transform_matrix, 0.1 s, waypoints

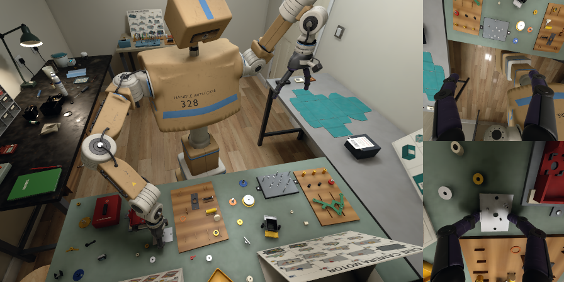R 426 -330 17, 0 0 -100, -98 22 0, 49, tips 0 -32 146, 0 34 147. L 298 281 478, 0 0 -100, 0 -100 0, 126, tips 0 75 146, 0 -74 147. Base. Camera 791 -257 888, -65 27 -71, 40 92 -1
right matrix: -0.219 -0.976 -0.001 0.426 -0.976 0.219 -0.002 -0.330 0.002 0.000 -1.000 0.017; gripper: 0.049; thumb: 0.000 -0.032 0.146; index: 0.000 0.034 0.147
left matrix: 1.000 0.000 -0.002 0.298 0.000 -1.000 -0.001 0.281 -0.002 0.001 -1.000 0.478; gripper: 0.126; thumb: 0.000 0.075 0.146; index: 0.000 -0.074 0.147
base: 0.000 0.000 0.000

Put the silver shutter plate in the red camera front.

right matrix: -0.219 -0.976 0.001 0.426 -0.976 0.219 -0.001 -0.330 0.001 -0.001 -1.000 0.017; gripper: 0.055; thumb: 0.000 -0.036 0.146; index: 0.000 0.038 0.147
left matrix: 1.000 0.000 -0.001 0.298 0.000 -1.000 -0.001 0.281 -0.001 0.001 -1.000 0.478
